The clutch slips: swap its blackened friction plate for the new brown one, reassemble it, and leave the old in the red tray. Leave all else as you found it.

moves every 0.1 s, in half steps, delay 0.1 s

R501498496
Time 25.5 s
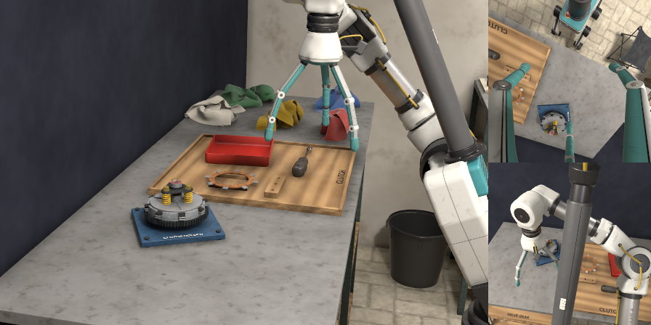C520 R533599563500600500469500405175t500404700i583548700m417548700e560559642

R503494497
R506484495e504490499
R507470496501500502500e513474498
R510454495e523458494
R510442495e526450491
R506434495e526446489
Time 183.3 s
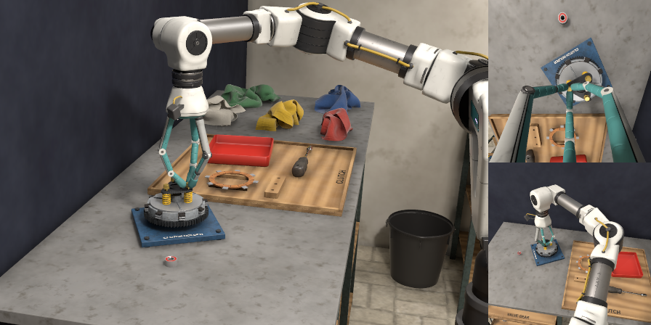C520 R470628568500600500415501553005t500491699i508505700m493504699e537557626

R504500495500452500500
hold
hold
hold
R503498497500496500500t500508497i489490495m512494495
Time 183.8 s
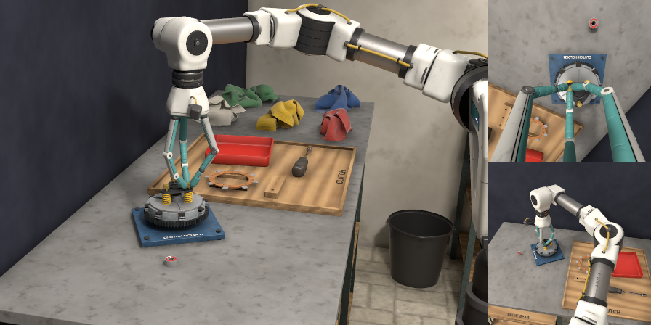C520 R470628568500600500403500525005t500491699i507505700m493504699e537557626

R503498497500490500500t500503499i496497498m504498498
R503496497500482500500t500499500i501500500m499500500
R503494497500476500500t500499500i501501500m499501500
R501490496500486500500t500498500i502500500m499501500
R501484496500506500500t500498500i502501500m499501500
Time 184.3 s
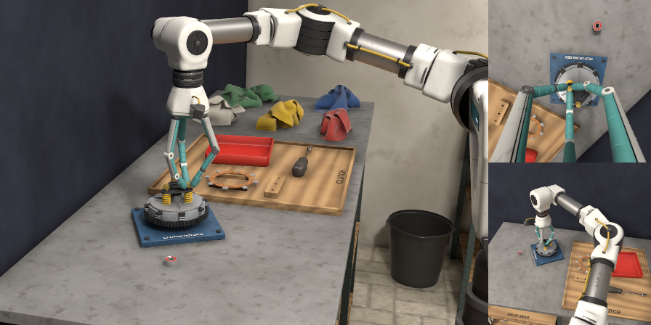C520 R470628568500600500401500514009t500489699i509506700m490506700e537557626

R499478498500546500500t500494500i506503500m495503500
R496474499500584500500t500489501i510506500m490505500
R487480502502610501500t500484501i513507500m487507500
R480486505502620501500t500483500i514508500m485508500e499484483
R476494505500618500500t500489500i510506500
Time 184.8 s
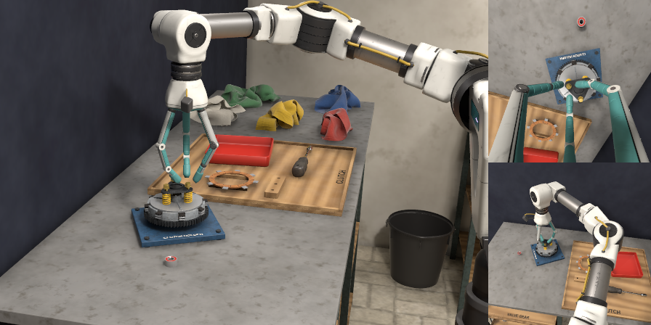C520 R468624568500600500418500557039t500473700i522513700m478513700e537555624

R476496505500610500500
R480498505500584500500
R487498501500556500500
R494498500500528500500
hold
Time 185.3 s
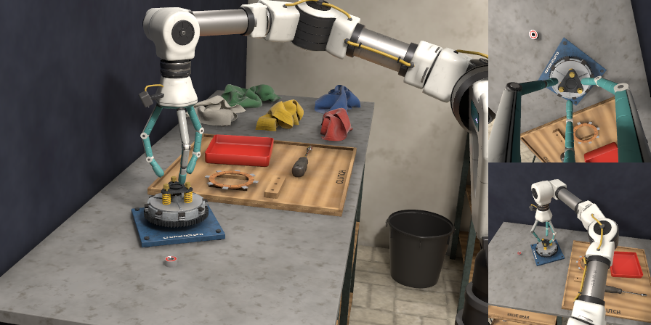C520 R464624569501600499470501596056t500466700i530518700m470517700e536554622

hold
R503498497
hold
hold
R501504498
R501514498501498502500
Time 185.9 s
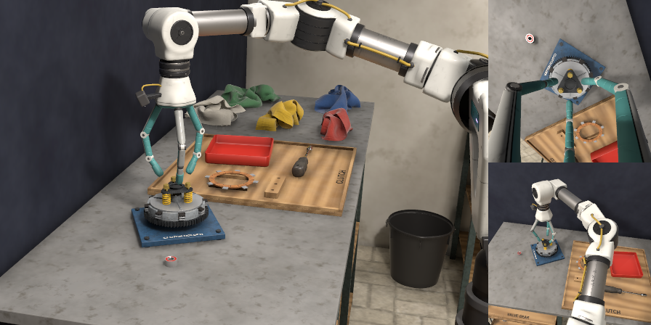C520 R463624569501600499473501596056t500466700i530518700m470517700e536554622

R501528498
R503534497
R503532497
R503526497
R502516499
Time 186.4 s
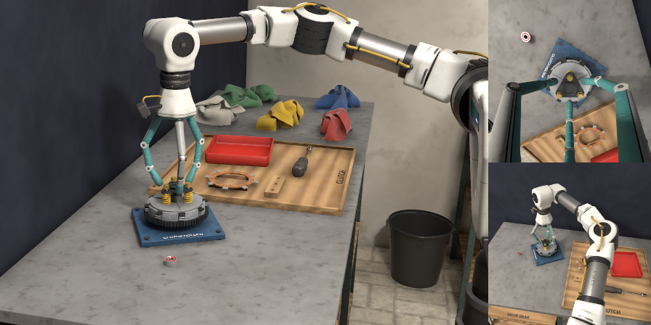C520 R463631569500600500472500596056t500466700i530518700m470517700e536557623

hold
hold
hold
Rt500503500i497498500m503499500
Rt500505500i495497500m505497500
Rt500505500i495497500
